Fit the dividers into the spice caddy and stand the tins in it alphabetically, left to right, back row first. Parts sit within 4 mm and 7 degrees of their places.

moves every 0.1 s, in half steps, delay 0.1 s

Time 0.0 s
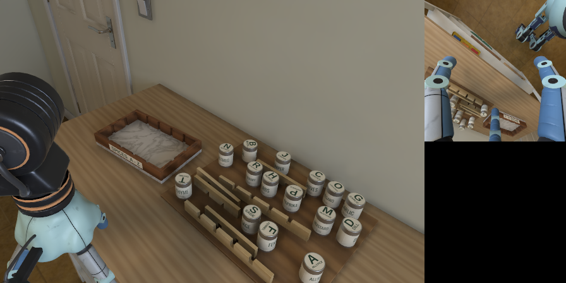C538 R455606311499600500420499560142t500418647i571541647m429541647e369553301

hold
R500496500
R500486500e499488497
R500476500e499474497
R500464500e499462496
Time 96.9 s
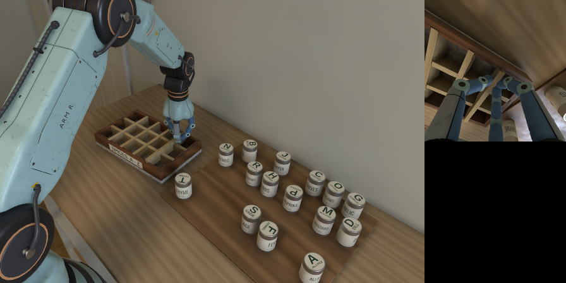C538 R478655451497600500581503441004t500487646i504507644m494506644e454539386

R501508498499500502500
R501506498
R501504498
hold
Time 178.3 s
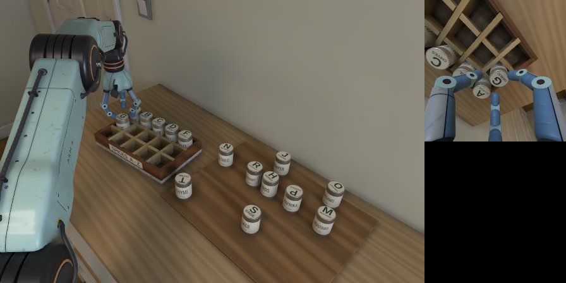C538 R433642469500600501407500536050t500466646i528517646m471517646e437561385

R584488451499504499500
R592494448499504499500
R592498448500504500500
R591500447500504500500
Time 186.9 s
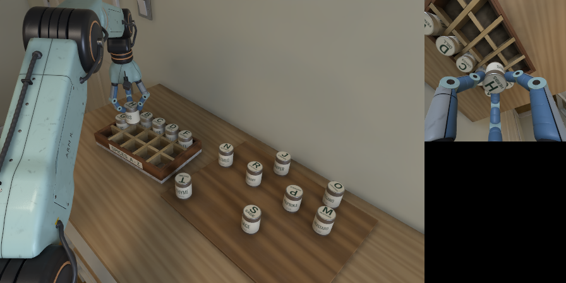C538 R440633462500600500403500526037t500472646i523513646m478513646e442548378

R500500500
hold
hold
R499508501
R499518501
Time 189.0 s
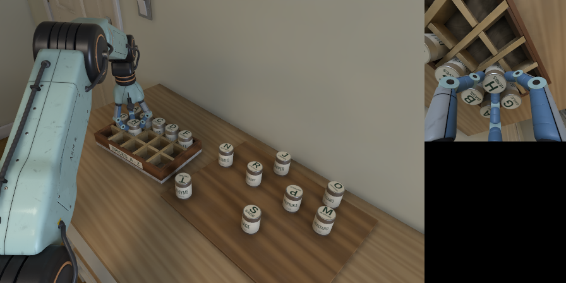C538 R440650463500600500403500525037t500472646i523513646m478513646e442555382

hold
Rt500512495i485491493m514491494
Rt500504498i495497498m505497498
Rt500499500i501500500m499500500
Rt500497500i503502500m497502500
Rt500497500i503502500
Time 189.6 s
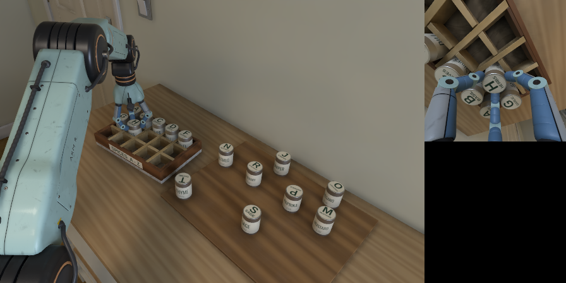C538 R440650463500600500403500525039t500470646i524513646m477513646e442555382

Ri502501500
Ri502501500m496502500
Ri502501500
Rt500500501m497502500
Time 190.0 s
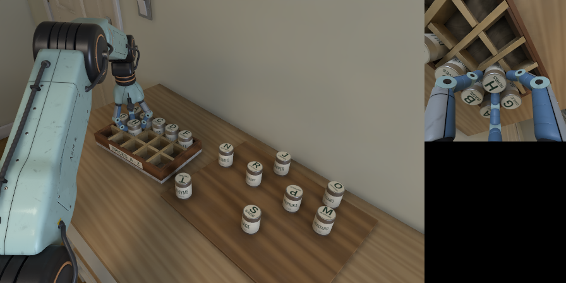C538 R440650463500600500403500525046t500467646i527515646m474515646e442555382

Ri502501500
Rt500499501
R500490500
R500478500m499500500
R504464499
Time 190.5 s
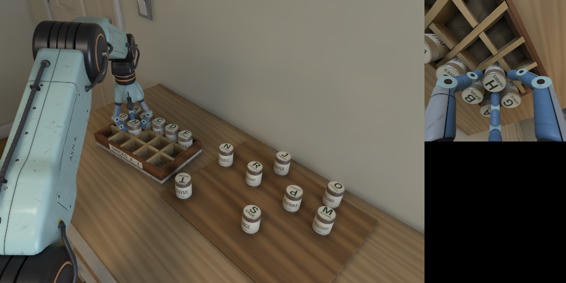C538 R440648463500600500403500525050t500467647i529516646m472516646e442555382

R513456496500502500500
R540462486500504500500
R568472478500506500500
R588484472500510500500
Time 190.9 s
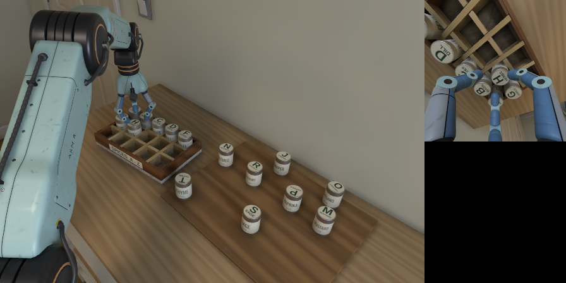C538 R446640461500600500404500527051t500467647i529516646m471516646e444550379

R598492468500510500500
R602498467500510500500
R603500465499510499500
R603500465499510499500
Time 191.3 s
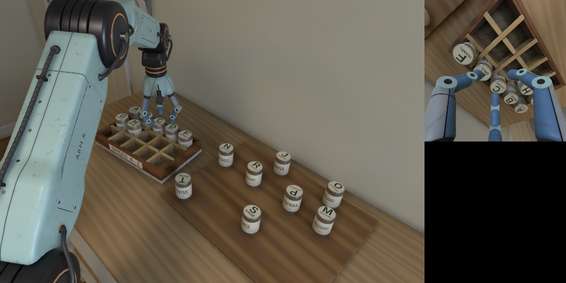C538 R467639454500600500406500534051t500467647i529516646m471516646e454544374

R602500467500508500500
R601500468500508500500
R602500467499510499500
R603500465499510499500
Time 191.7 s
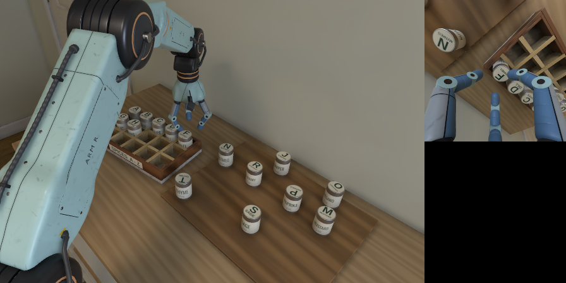C538 R489639446499600500408499540051t500467647i529516646m471516646e464542370

R602500467500510500500
R602500467500510500500
R602500467500510497500
R599500466500510497500
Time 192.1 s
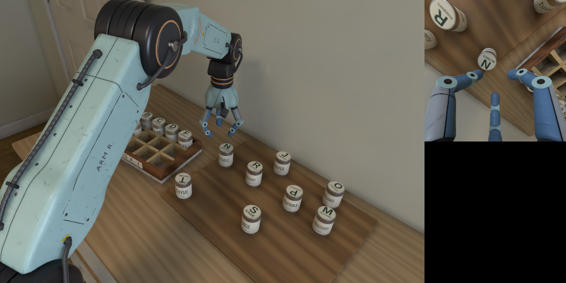C538 R512639438499600500412499547051t500467647i529516646m471516646e475543366

R602500467499510499500
R602502467500510500500
R598502468500510500500
R592502468500508500500
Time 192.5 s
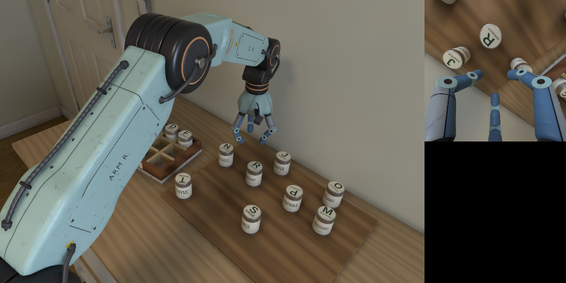C538 R534639431499600500416499554051t500467647i529516646m471516646e486547363

R582504472500508497500
R567506479500506497500
R551508483500504500500
R535510490500504500500
